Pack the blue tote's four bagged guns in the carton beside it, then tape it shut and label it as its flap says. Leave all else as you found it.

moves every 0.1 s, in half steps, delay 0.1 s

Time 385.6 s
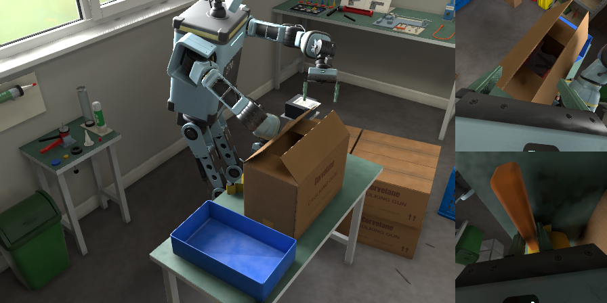C535 R524818666475591466581500442022e516718628 L584714646485574435403500522110e570686754

R494392490
R483396479498502500500
R470416455498504496500
R457436436498504494500e441444435
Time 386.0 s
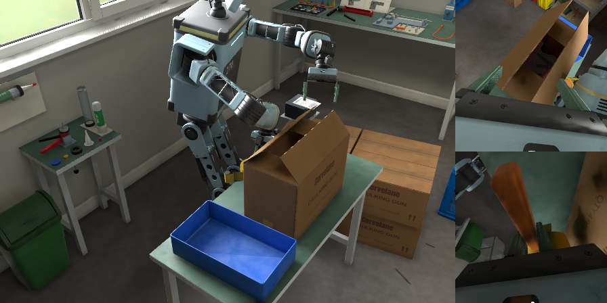C535 R523798663476591467581499441022e513706620 L584714646485574435403500522110e570686754

R448454422500506492500e421450432
R446464418500506492500e395468433
R444468416498506492500e375482438
R444468416498508492500e362484450
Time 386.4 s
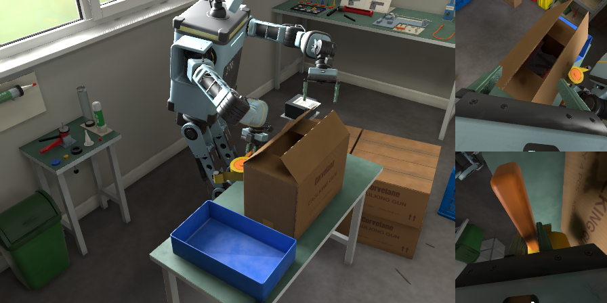C535 R513787648481593469578495438022e495696604 L584714646485574435403500522110e570686754

R442470415498508492500e352484465
R444468412498506492500
R442468415498506492500
R444468416498508492500
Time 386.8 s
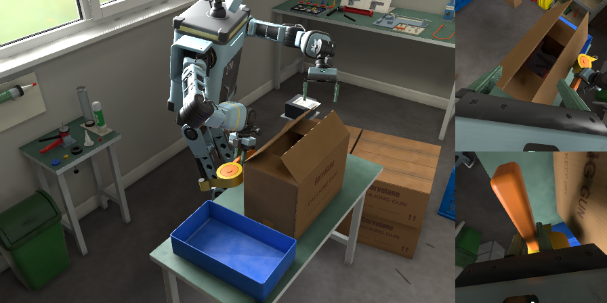C535 R501780629487594470575490435022e462692596 L584714646485574435403500522110e570686754

R444468414498508492500
R446466414498508490500
R454460414497512486500
R462454418497516480500e385492559
